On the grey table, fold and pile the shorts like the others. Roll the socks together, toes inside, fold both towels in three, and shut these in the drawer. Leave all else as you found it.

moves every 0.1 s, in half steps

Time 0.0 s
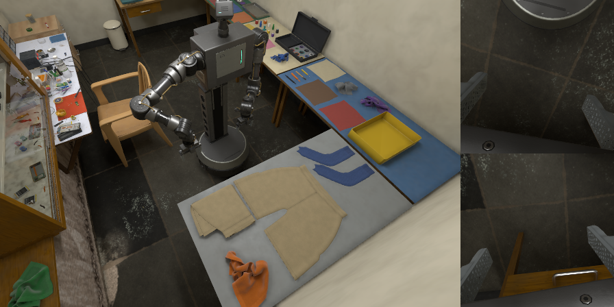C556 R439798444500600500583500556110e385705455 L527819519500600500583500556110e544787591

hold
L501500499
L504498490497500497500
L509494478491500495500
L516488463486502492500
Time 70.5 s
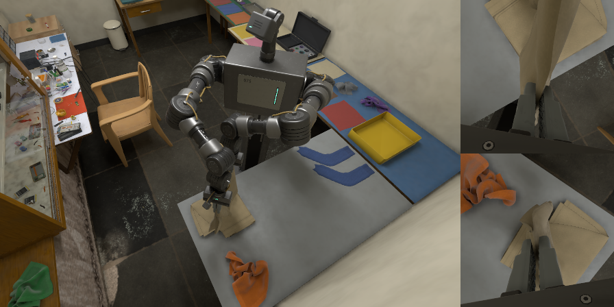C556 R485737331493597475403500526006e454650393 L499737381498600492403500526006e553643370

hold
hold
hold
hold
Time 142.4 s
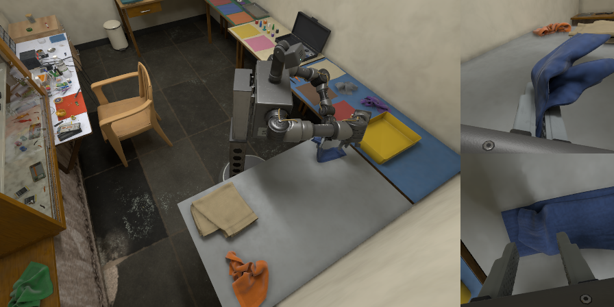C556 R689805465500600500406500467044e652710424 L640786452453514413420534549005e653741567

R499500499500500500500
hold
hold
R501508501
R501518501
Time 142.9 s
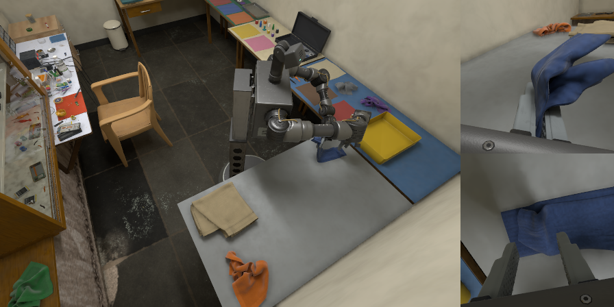C556 R689805465500600500406500467044e652710424 L640786452453514413420534549005e653741567

R500530503
R500538503
R499544504
R500542503500502500500
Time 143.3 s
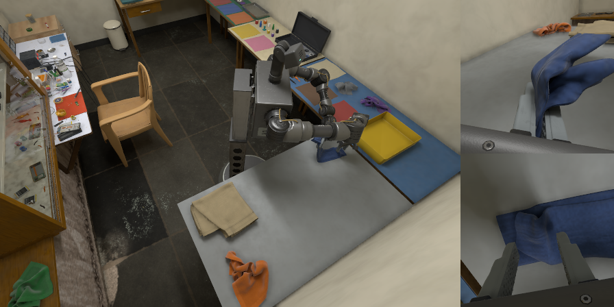C556 R689812466500600500406500467044e651716426 L640786452453514413420534549005e653741567

R500534503
R500524503
R499514501
hold
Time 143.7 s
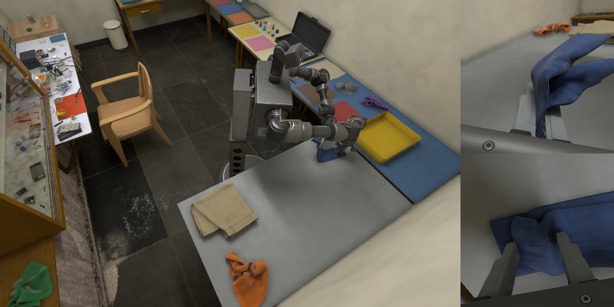C556 R689818466500600500405500467044e651720428 L640786452453514413420534549005e653741567

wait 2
R500500500
R500502500
R500504500
R500506500
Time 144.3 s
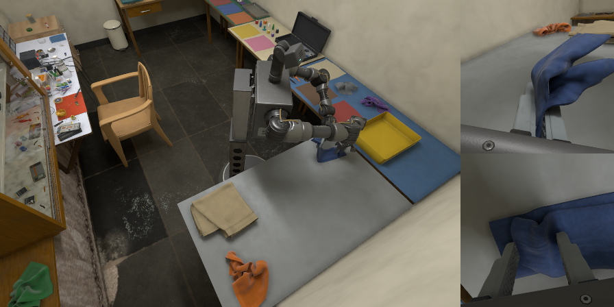C556 R690818466500600500405500467044e651720428 L640786452453514413420534549005e653741567

R500506500
R500506500
R500506500
R500506500
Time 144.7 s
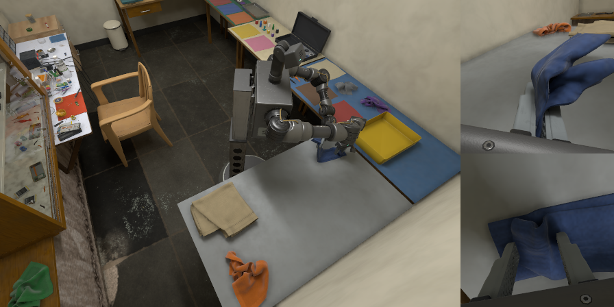C556 R690819466500600500405500467044e650721429 L640786452453514413420534549005e653741567

hold
R500504500
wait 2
R500502500500500500490
R500504500500500500490
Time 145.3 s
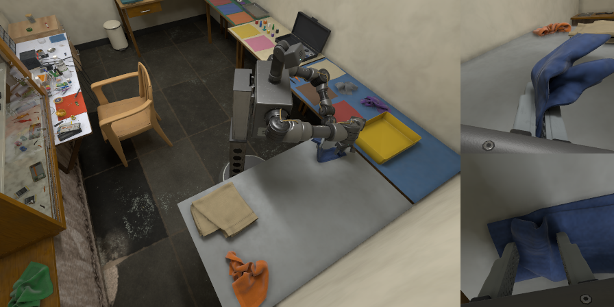C556 R690820466500600500405500468044e650721429 L640786452453514413420534549005e653741567

R500504500500500500490
R500504500500500500490
R500506500500500500490
R500506500500500500490
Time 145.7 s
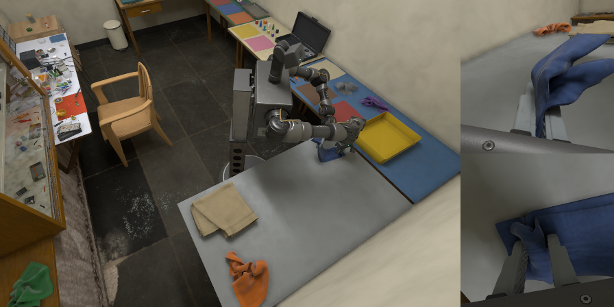C556 R690820466500600500405500468025e650721430 L640786452453514413420534549005e653741567

R499504499500498500490
R500506500500498500492
R500506500500500500492
R499506501500500500495
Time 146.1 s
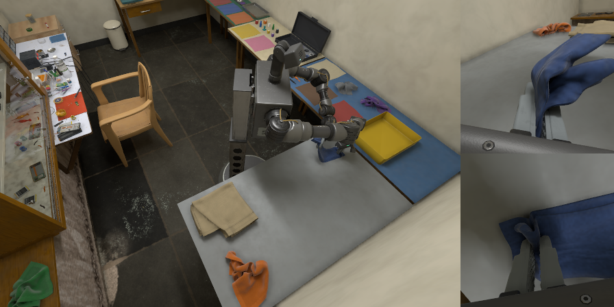C556 R690820466500600500406500467008e650721430 L640786452453514413420534549005e653741567

hold
hold
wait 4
R499504499
hold
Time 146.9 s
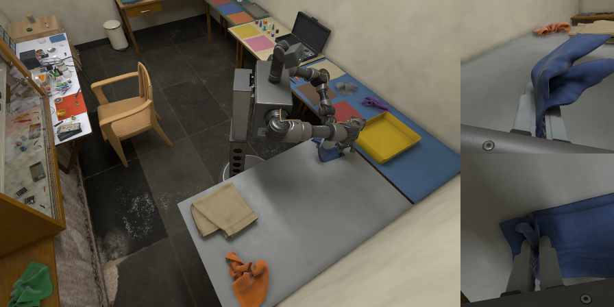C556 R690820466500600500406500467007e650721430 L640786452453514413420534549005e653741567

R499506501
hold
hold
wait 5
R497498497500502500500 L500500500503498506500
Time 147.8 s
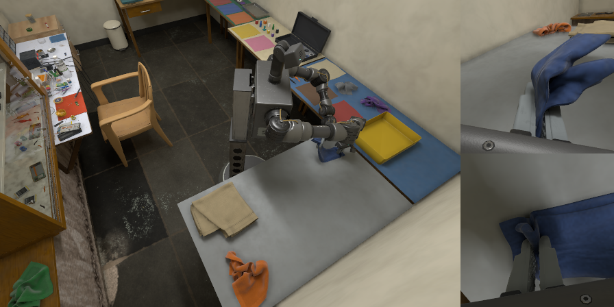C556 R690820466500600500406500467007e650721430 L640786452453514413420534549005e653741567

R497490494500506500500 L500500500506496514500
R497480489501510499500 L500500500512494522500
R495470485501512499500 L500500500516494529500
R494466483503512500500 L500500500517494532500
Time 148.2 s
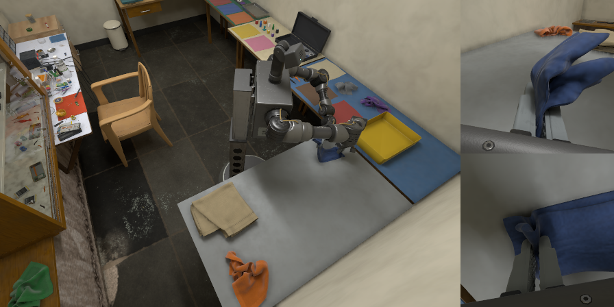C556 R689817465500600500404500472007e651719425 L640786452454514412415523548005e653742568

R492466482501512501500 L501500499517492532500
R491472483500514500500 L501500499517492532500
R491474483500516500500 L500500500518492533500
R490476482500518500500 L500500500517492532500
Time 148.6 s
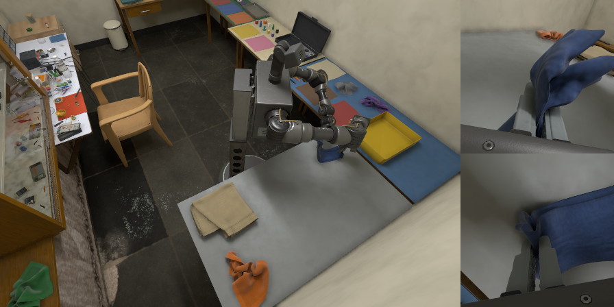C556 R687811461500600501402501482007e651715418 L640786452456514411410494544005e651745569

R485476481500518500500 L500500500517492532500
R485478481500520500500 L500500500517492532500
R485478481500520500500 L500500500515490533500
R485480481500518500500e499484472 L501500499515490533500
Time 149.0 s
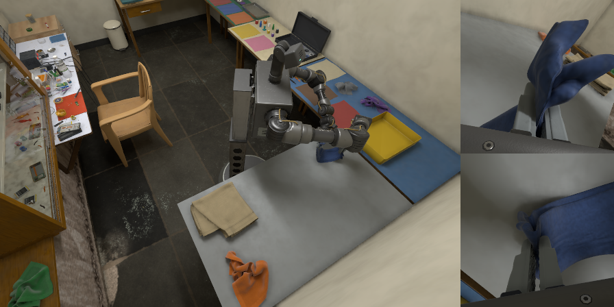C556 R685806457501600501400501495006e651713412 L641786452458514410412469536005e650747571

R487480482500518500500e499476477 L500500500517492532500
R488484483499520501500e498478479 L500498500517492532500
R490486485501520501500e498484482 L500500500517492532500e495508509
R488490486500514503500 L500502500515492533500
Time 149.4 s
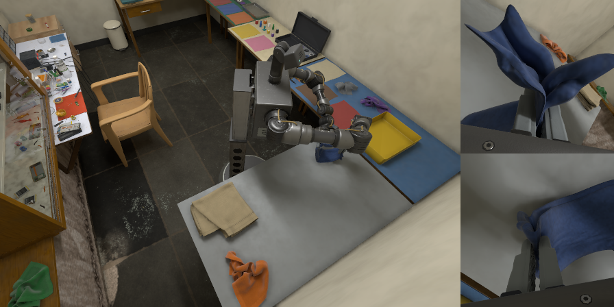C556 R682803453500600501400500508006e651709407 L640787452460514409420446527005e649750572

R493486487500510500500 L503498500514494532500
R490494488500508500500 L500502500514494532500
R493492487500510500500 L501498499512492534500
R493492490500508500500 L499500499514492535500
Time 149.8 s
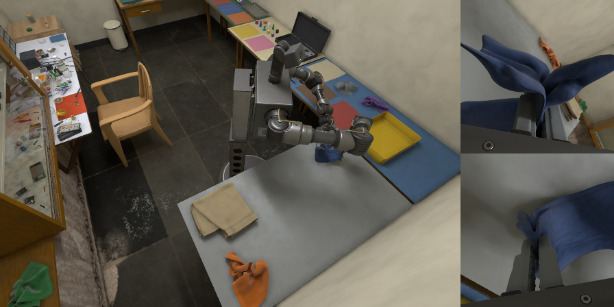C556 R681801451500600501401500515006e650708403 L641786452461513409434427517005e647751573

R494492492500508500500e500484492 L500500500515492533500
R493492490500508500500e498480493 L500500500515494533500e497500503
R493492490500510500500e497482492 L500500500515494533500
R493494490500510500500e497490489 L499500499515494533500
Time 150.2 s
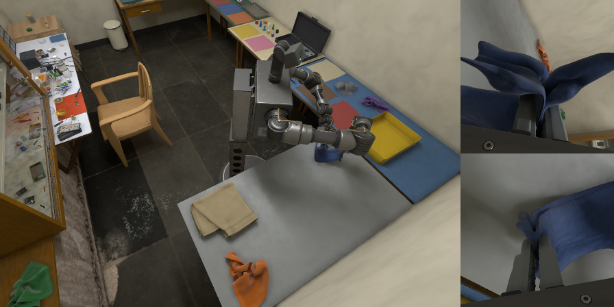C556 R679799449500600501402500520006e650705402 L641786452462513408453412506005e646753573

R497494492500508500500 L500498500514492535500
R496494493500508500500 L500498500512492534500
R494494495500508500500 L501500501514492532500
R494494495500508500500 L500500500515494533500
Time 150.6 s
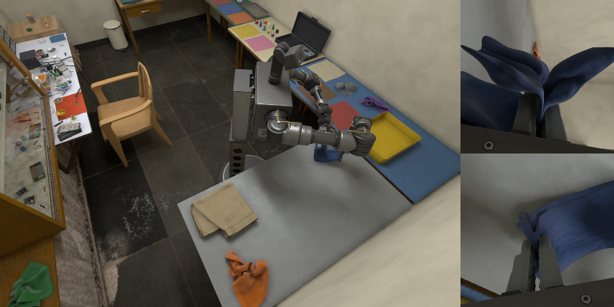C556 R678798448501600501403500526006e649704399 L641786452464513408475403496005e645756575

R496494496499508501500 L500500500515494533500
R497496497499508501500 L500500500514494535500
R497496497500506500500 L500500500512492534500e489504500
R496496499 L500500500512492534500
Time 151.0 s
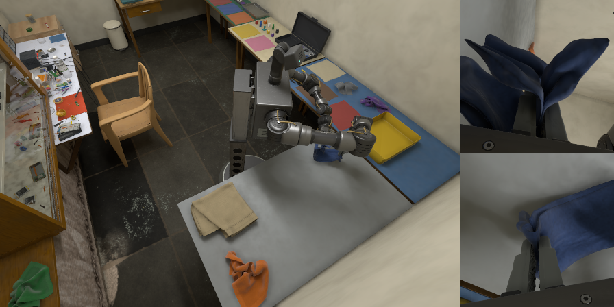C556 R678797447500600500405500531006e649703399 L641786452465513407499401486005e644757575

R496496499 L500500500512494534500
R496498499 L499502499514494535500
R497496500 L501498499514494535500
R497496500 L500500500514494535500
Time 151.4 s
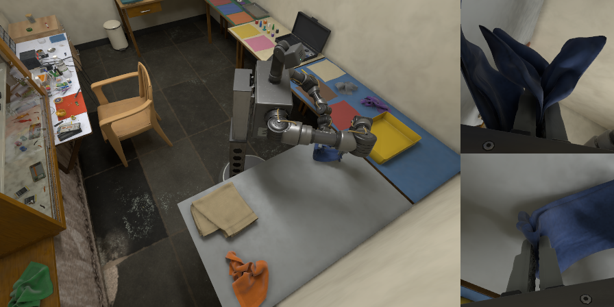C556 R677796447500600500405500531006e649703398 L641786452466514407523405478005e642759575

R496496502500502500500 L500500500512494534500
R496494502 L499500501512494534500
R496496502 L500500500512494534500
R494496503 L500500500514494535500
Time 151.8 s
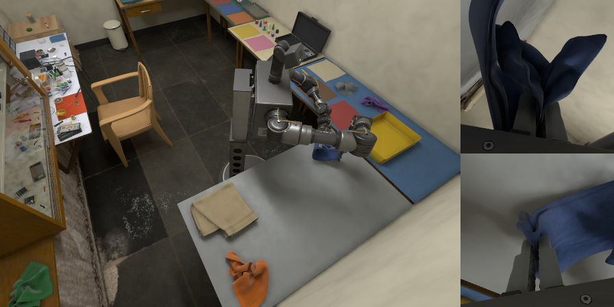C556 R676796447500600500405500531006e649702398 L641786452467513407546416472005e641761575

R494496503 L500500500514494535500
R494496503 L500498500512494534500
R496498504500502500500 L500500500512494534500
R496498504 L500500500514494535500
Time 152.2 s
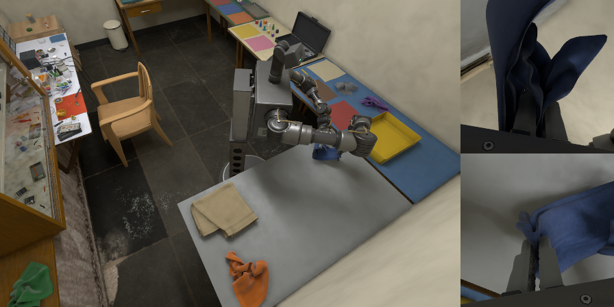C556 R675795447500600500405500532006e649702398 L641786452467514406566432467005e639763575

R495498506 L500500500512494534500
R496498504 L500500500509494528500
R496498504 L500498500506496520500
L500498500506498511500
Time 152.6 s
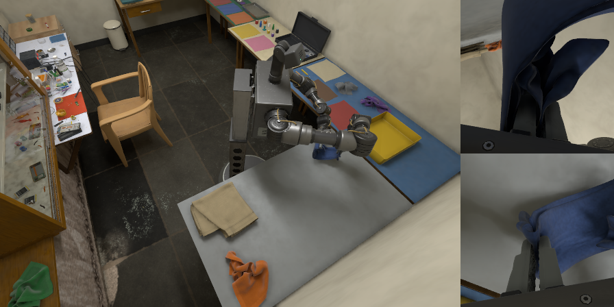C556 R674795448500600500405500532006e649702398 L641786452468513406579449466005e638764575

L499500499
hold
hold
R500500500
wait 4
R500500500
hold
hold
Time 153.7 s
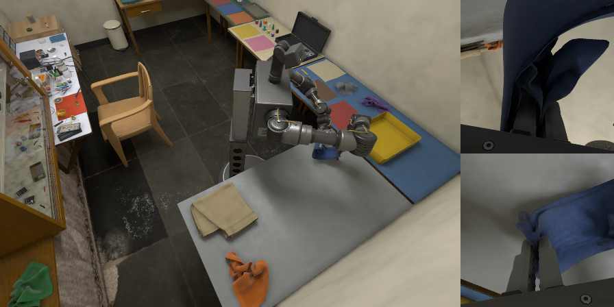C556 R674795448500600500405500532006e649702398 L641786452468514406580451465005e638764575

hold
L500500500502498507500
R499498501e500492503 L500500500505496515500
Re500484506 L500500500506496525500
R499496504500498500500 L500498500509494531500
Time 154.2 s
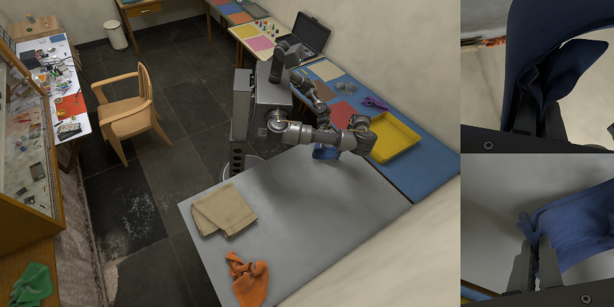C556 R674795449500600501405500532006e649700399 L641786452469514406585459466005e637765575

L500498500511494535500
R500496503 L500498500511494535500
R499496501500500500500 L500500500511494535500
L500500500511492535500
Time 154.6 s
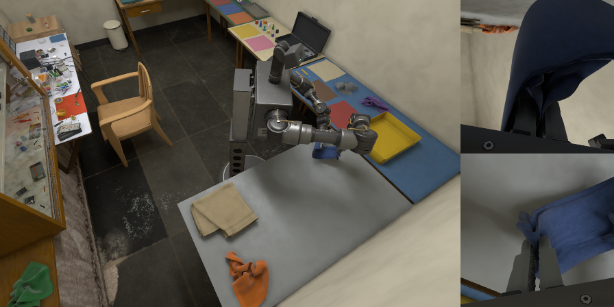C556 R674794449500600500405500531006e649699400 L641786452469513406593484468005e636767575

R497498503500498500500 L500500500511492535500
R499498504 L500500500511492535500
R499498504500498500500 L500500500511494535500e494502500
R499498501 L500500500511494535500
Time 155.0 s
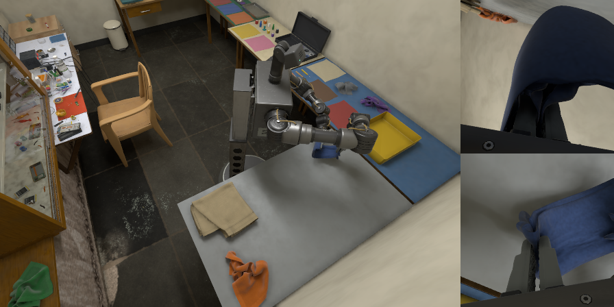C556 R674794450500600500404500530006e649699400 L642786452471513405596506472005e634769575

R499498501 L500500500511494535500
R497498503500498500500 L500500500512492536500
R497496503 L500498500512492536500
R497496503 L500500500511494535500
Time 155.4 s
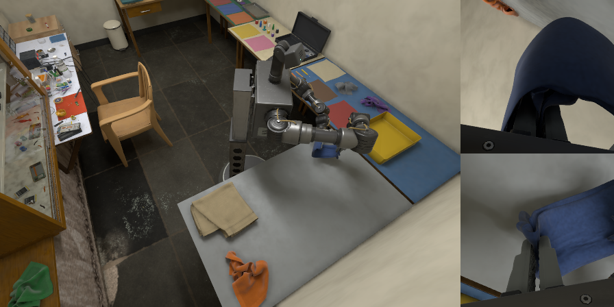C556 R673793450500600500404500528006e649699400 L642786452473513405591535479005e632771575

L500500500511494535500
R499498501500498500500 L500500500511494535500
R499498501 L499500499511494535500
R497498503 L500500500511494535500
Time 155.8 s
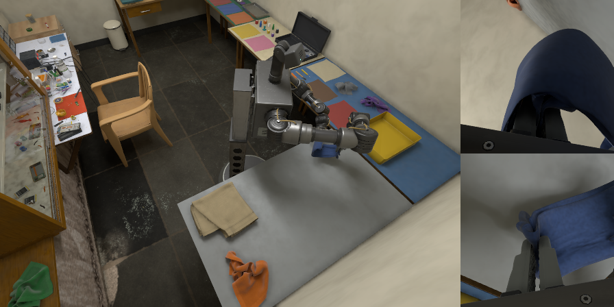C556 R673793451500600500404500527006e649698400 L642786452473513405582555485005e631772574

R497498503 L500500500511494535500
R497498503 L500498500510492536500
R497496503500498500500 L500498500510492536500
L500500500510494536500
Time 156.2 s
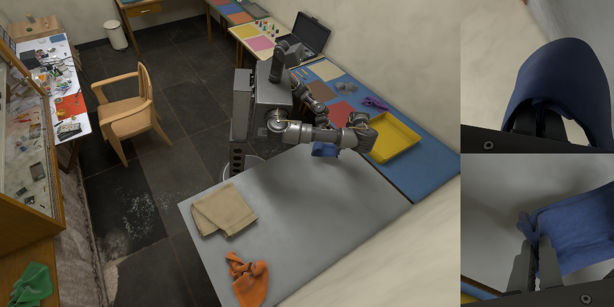C556 R672792451500600500404500526006e649698401 L642786452475513404564577494005e629774574

R497498500 L500500500510494534500
R497498500 L500500500510494536500
R497498503 L500500500510494536500
R497498503499498499500 L500500500510494536500
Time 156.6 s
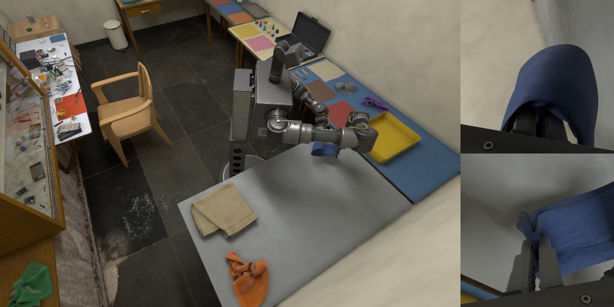C556 R672792451500600501403500526006e649698401 L642786452475513404546589500005e627776573

R496498502 L499500499511494535500e497504500
R496498502 L500500500511494535500
L500500500510494536500
R497498503 L500500500510492536500
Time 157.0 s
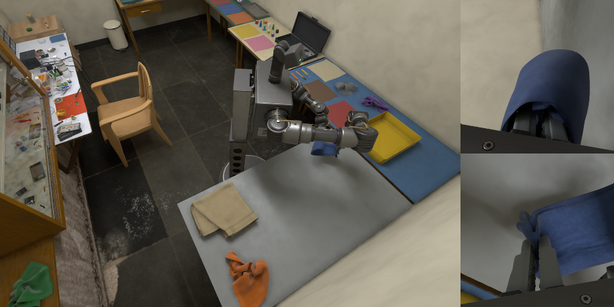C556 R671792452501600500403501525006e649698401 L642786452476514404519598509005e626777573

R497498503500498500500 L499500499508492535500
R497496503 L500498500508494535500
R496496502 L500498500510494536500
R496498502500500500500 L500500500510494536500
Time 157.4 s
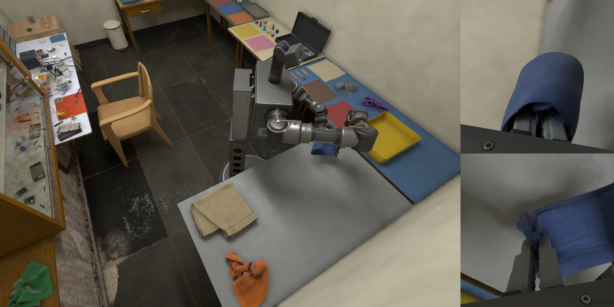C556 R671791452500600500403500524006e649697401 L642786452477514404497599515005e625779572

R499498501500498500500 L500500500508492535500
R499498501 L500500500508492535500
R497496503500498500500 L500500500510492536500
R497496503 L499500499508494538500
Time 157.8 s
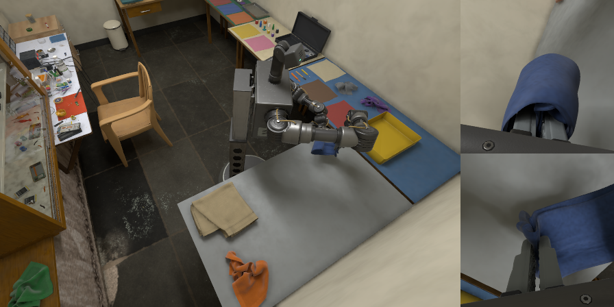C556 R670791453500600500403500522006e649697401 L642786452479514403472594520005e623780571

R497496503 L499500499507494537500
R497498503500498500500 L500500500508494535500
R497496503 L499500501510492536500
R497496503 L499500501510492536500
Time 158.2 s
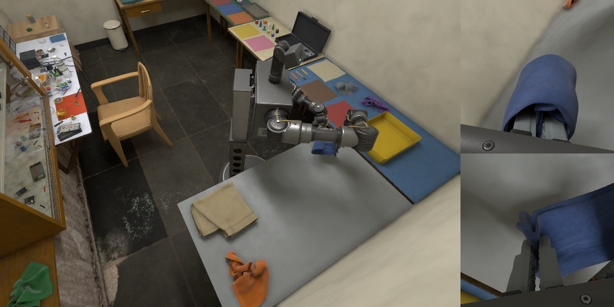C556 R669790453500600500402500521006e649697402 L642786452479514403449583523005e621782570

R497496503 L500500500507492537500
R497496503500498500500 L500500497508494535500e483516484
R499496501 L500498497508494535500e450542442
R499496501 L500498497508494535500e422558391
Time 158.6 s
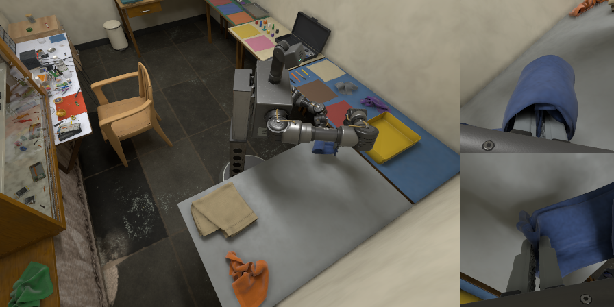C556 R669790454499600500402499520006e649696402 L643786452481514403429566524005e616786565

L500502500508494529500e420550375
R499498501 L497506500506496522500e439530390
R500498500 L497506500503498514500e465514432
hold
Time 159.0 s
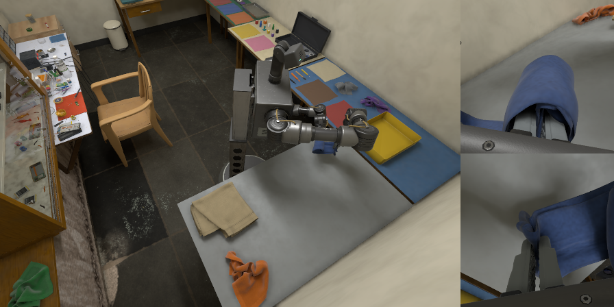C556 R668789454499600500402499519006e649696402 L643787451482514403417550523005e604793544

R503498500499500499500 L499500501
hold
hold
R503500500501500499500
